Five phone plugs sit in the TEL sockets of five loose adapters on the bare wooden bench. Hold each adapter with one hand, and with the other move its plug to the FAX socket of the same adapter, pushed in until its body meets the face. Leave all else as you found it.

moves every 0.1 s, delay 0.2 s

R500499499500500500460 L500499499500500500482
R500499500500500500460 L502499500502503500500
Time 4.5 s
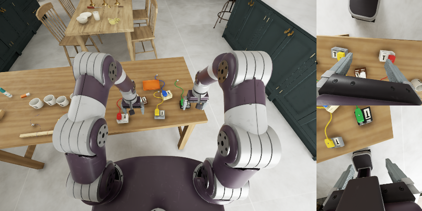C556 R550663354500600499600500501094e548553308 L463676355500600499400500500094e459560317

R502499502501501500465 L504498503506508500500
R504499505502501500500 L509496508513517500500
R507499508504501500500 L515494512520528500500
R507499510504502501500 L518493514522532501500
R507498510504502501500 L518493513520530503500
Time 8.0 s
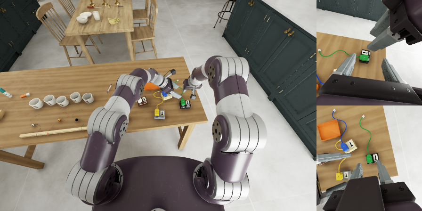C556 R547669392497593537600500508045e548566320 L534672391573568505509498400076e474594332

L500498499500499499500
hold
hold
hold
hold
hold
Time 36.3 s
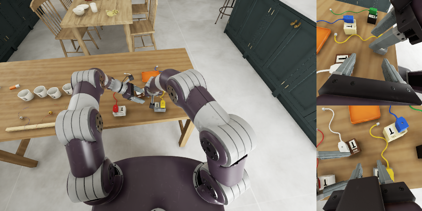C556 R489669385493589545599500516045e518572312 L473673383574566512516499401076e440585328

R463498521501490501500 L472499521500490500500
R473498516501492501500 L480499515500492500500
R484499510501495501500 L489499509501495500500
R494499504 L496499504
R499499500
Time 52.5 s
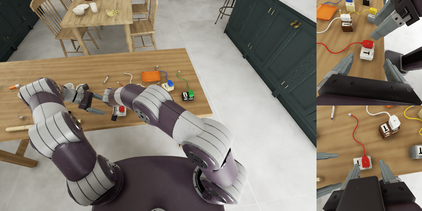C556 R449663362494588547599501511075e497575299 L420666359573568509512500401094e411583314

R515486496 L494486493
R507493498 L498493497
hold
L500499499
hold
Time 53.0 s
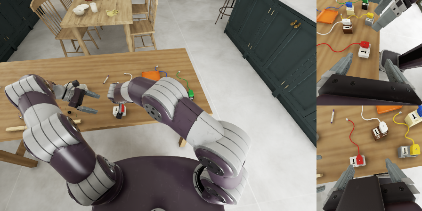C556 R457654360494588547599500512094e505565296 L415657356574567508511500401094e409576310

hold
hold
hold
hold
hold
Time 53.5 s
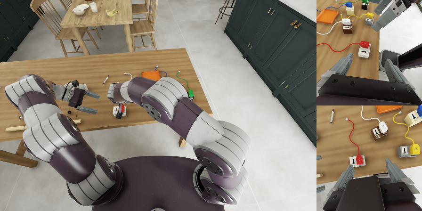C556 R457654360495588547599500511094e505565296 L415657356574567508511499401094e409577310

hold
hold
hold
hold
hold
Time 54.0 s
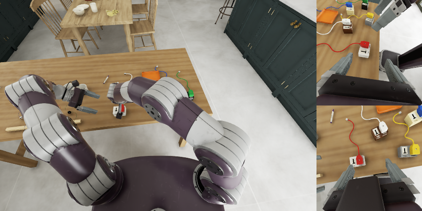C556 R457654360495588547599500511094e505565296 L415657356574567508511499401094e409577310

done
